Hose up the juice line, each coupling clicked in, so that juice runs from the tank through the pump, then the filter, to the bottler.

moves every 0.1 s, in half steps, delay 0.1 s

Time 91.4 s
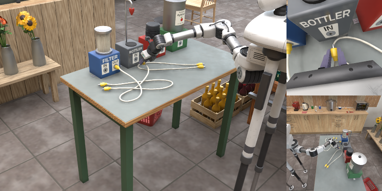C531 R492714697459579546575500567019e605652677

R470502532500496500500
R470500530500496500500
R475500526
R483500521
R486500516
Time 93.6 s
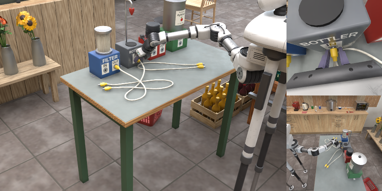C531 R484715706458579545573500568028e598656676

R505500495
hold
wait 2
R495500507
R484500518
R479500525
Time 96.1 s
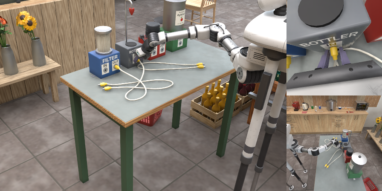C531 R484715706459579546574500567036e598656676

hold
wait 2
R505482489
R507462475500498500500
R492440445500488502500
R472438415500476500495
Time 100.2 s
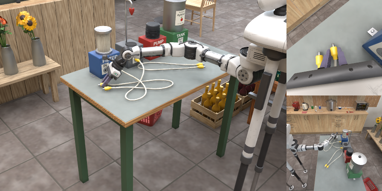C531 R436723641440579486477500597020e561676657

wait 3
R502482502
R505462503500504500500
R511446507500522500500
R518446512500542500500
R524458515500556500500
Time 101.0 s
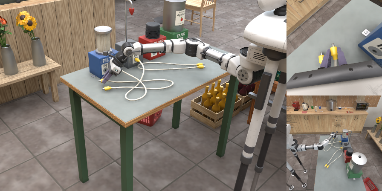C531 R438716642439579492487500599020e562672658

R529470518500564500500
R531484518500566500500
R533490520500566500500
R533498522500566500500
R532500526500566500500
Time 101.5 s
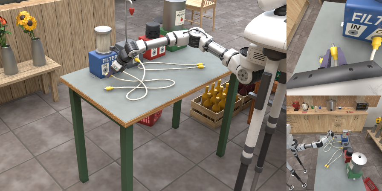C531 R445711646443579524539500592020e565657658

R527506535500562500500
R518510540500554500500
R502516544500534498500
R489518538500516498500
R487514526
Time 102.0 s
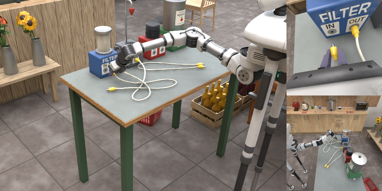C531 R449713655459579546574500568020e560655653

R491506511
hold
hold
hold
R489500510
R480500519
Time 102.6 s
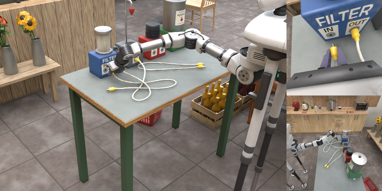C531 R448714658459579546574500567020e559657652

R475500524
R475500524
R477500523
R479500523
R479500523
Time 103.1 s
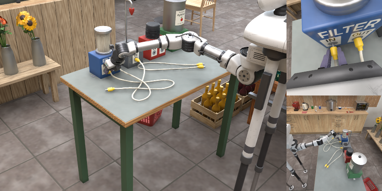C531 R442714663459579546574500567020e555660649

R476504528
R476504528
R470504532
R474504530
hold
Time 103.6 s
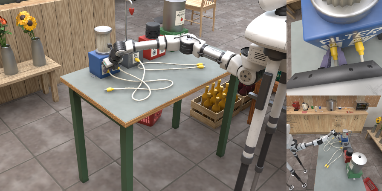C531 R440714665462581545575499566020e552662645

hold
R486504516
R495504505
R500504500
R503502495
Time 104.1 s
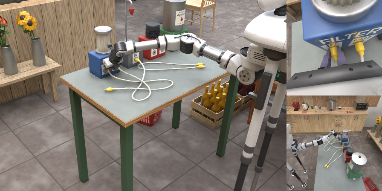C531 R440714666460579546575499567020e553662647

hold
R503502495
hold
hold
R505502495500500498517
hold
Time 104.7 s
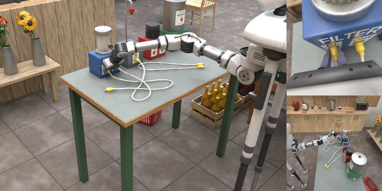C531 R440714666458578546574500567020e554661648

hold
hold
hold
hold
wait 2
R505486493
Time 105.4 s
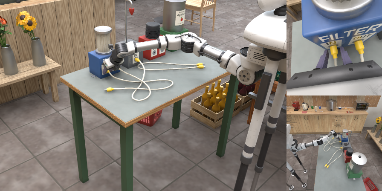C531 R441714665459579546574500567037e554661648

R510470483
R519452461498490500500
R522446442498478498495
R521456435498462498500
R513474436497452496500
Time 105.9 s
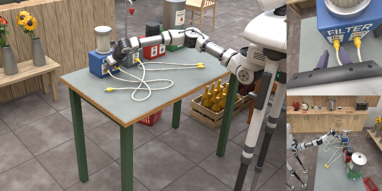C531 R445705656455579541567500574037e558655651

R508492442495446495500
R504498441495444495500
R504504441497442494500
R502510441497442494500
R503516445497444494500
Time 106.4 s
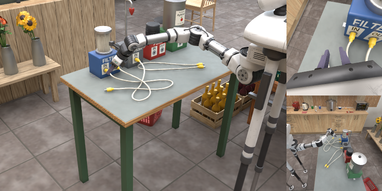C531 R446703641445582515526499597032e565654657

R503522445499446494500
R503532447499450494500
R501542451499456494500
R502548467499472496500
R502544482500486498500
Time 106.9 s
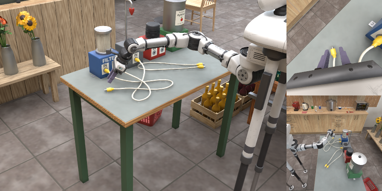C531 R447711628448585491484500599032e565662659

R501528494
R502514498
hold
R500500502
hold
hold
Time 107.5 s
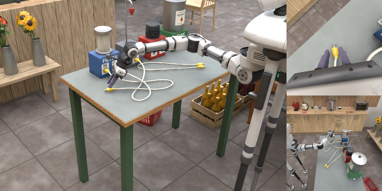C531 R447716627448585490481500598032e564666659

hold
R500512500
R500526498
R502536498
R502534498
R502524500
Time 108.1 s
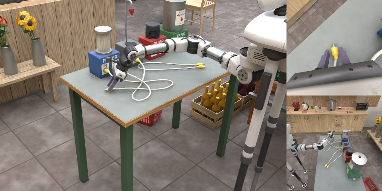C531 R447721627448585490481500598032e564668659

R500514498
hold
hold
hold
R500500502500500500468
hold
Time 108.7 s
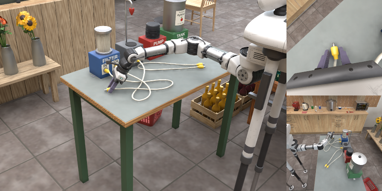C531 R447723627448585490481500598032e564670659

hold
hold
hold
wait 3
R502480500
R505458505
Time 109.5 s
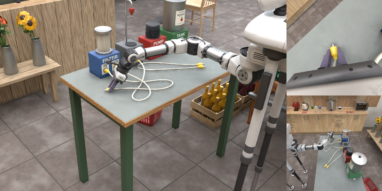C531 R447723627448585490481500598020e564670659

R519426522500506502500
R538412543500514502500
R564424568500522502500
R581454588500526502500
R592482598500530502500
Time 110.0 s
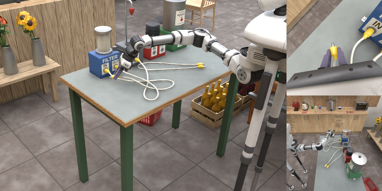C531 R456707637446584496492500600020e572660664

R594494600498530502500
R596500600498528502500
R595500602500528502500
R595500602500528502500e602480524
R594500600500530502500
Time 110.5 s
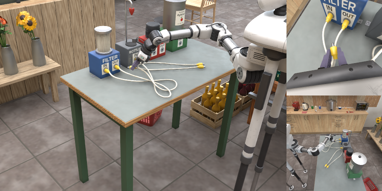C531 R480705662444583510517500599020e598655676

R596500600500530502500
R596500600502528502500
R595498602502528502500
R595498602502528502500
R594500600500530502500
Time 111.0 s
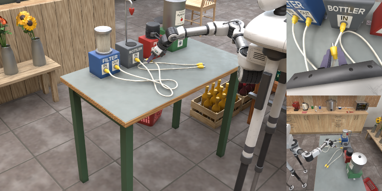C531 R504705687447581524541500591020e623652679

R596500600500530502500
R596500600502528502500
R595500602502528502500
R591506605502528502500
R583512608502528502500
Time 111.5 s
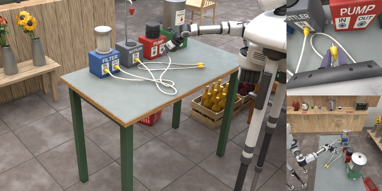C531 R528705713453580538563500578020e643652677

R557526605502524500500
R527540595502518500500
R500544571502510500500
R488536546
R487520522
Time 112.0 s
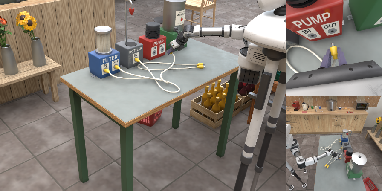C531 R537713735459579546574500567020e647658677

R493508509
hold
hold
hold
R490500514
R481500525
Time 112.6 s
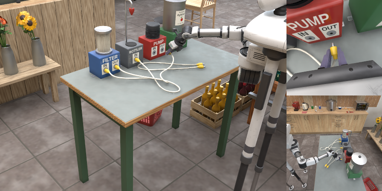C531 R536715737459579546574500567020e644660678

R474502532
R476500532
R477500527
R479500525
R479500523
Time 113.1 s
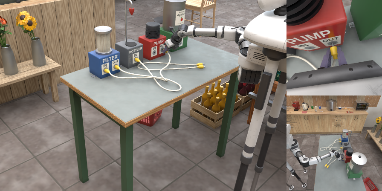C531 R530714744459579546574500567020e637662680

R476502528
R476504530
R472504534
hold
hold
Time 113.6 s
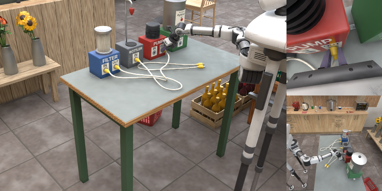C531 R528714746461581543574500567020e632663681

R497508505500500500500
hold
hold
hold
hold
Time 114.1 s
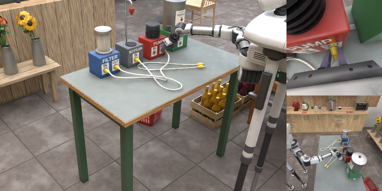C531 R528714746461581543574500567020e632663681

R497508505
hold
R498506502
R500506500
R500504498
hold
R500506500
R498508502
R502510500
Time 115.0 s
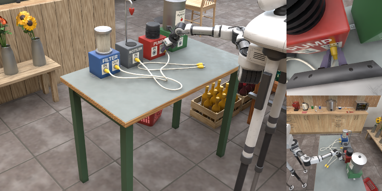C531 R528714746461581544574500567020e632662681

R505510495
R507510493
hold
hold
R507510493495500497517
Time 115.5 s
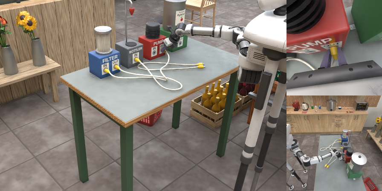C531 R528714746460580545574500567020e633662681

hold
hold
hold
hold
hold
hold
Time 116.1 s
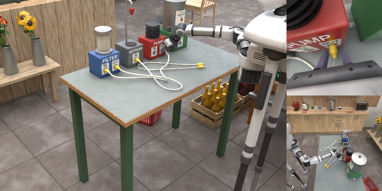C531 R529715745461581543574500567037e633663680

hold
R505484493
R516466486500502500500
R535446475500514500500
R552440467502528500500
R554450464502542500500
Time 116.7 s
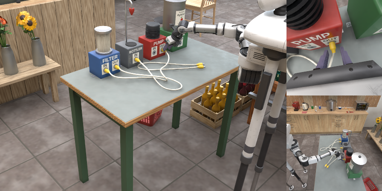C531 R534708742464582545578500562037e637659679

R552468469500552500495
R549484473500560500500
R549490475502562500500e495474493
R551494475502562500500e492498501
R551496475500560500500
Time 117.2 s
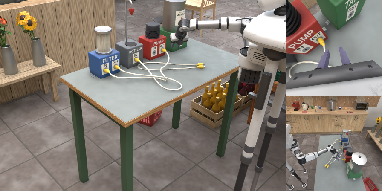C531 R547702734488581558598500520032e640647676

R553500475500560500500
R553502475502562500500
R553504473502562500500
R553504473500562498500
R553502473500560498500
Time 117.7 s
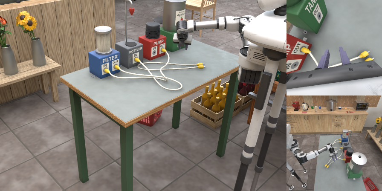C531 R560702727519580557595500468032e637645676

R553502473500560498500
R553502475502560498500
R551504475502562498500e484490498
R551506473502562498500e488492498
R551510473500562500500e494500501
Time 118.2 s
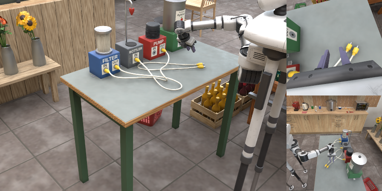C531 R573702721546579540566500425032e633644676

R549518473500560500500e501516506
R547524475500560498500e499510504
R543538476500554498500e496506503
R535546479500546498500e494494499
R524550485500530500500e496502501
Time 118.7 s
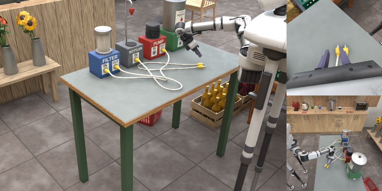C531 R585709714560579513522499402032e632645676

R513544492500514500500
R505530495500504500500
R502514500
hold
hold
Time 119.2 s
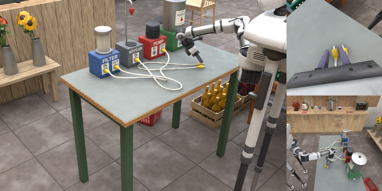C531 R587716713561579507511500401032e632646677

hold
R501506504500502500500
R501516508500504500500
R501526508500506500500
R501530506500506500500
R501530504
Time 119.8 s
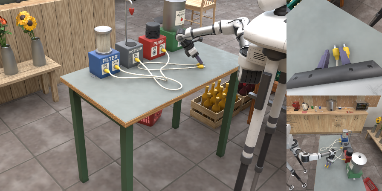C531 R587720714562579505508499400032e631648677

R500524502
R498516500
R498508500
hold
hold
R500502500500500500468
